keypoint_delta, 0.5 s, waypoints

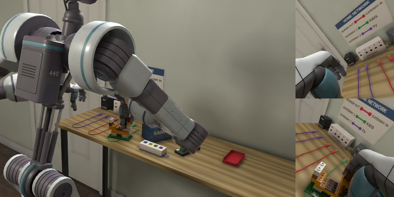R -88 678 1639, -3 100 3, 30 -2 95, 58, tips 21 18 153, 29 96 154, 5 97 154. L -372 621 1771, 6 94 32, -29 33 -90, 70, tips 21 -13 153, 30 -103 154, 6 -103 154. Base. Camera 1547, 2 31 95, 100 -5 0

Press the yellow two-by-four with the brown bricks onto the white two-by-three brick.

R500501500498499495501500504t500499500i500502500m500501500 L500499502502499503500503495t500500500i500501500m500500500 B500500500
